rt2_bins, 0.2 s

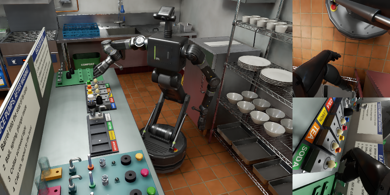R 419 -396 998, 26 -71 -65, 93 36 -2, 24, tips 15 19 124, 15 74 126, 6 44 74, -10 40 66, -22 39 60. L -223 321 428, -73 0 -68, -68 0 73, 96, tips 15 12 123, 21 -106 124, 4 -106 125, -13 -107 122, -28 -104 102. Base. Camera 1556 710 1705, -75 -43 -50, -51 86 2

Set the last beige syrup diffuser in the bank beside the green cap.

0 128 128 130 154 137 129 190 128 128 128 128 128 128 128 128 128 128 128 128 128 128 128 128 128 128 128 128 128 0 128 128 128 128 128 128 128 128 128 128 128 128 128 128 128 128 128 128
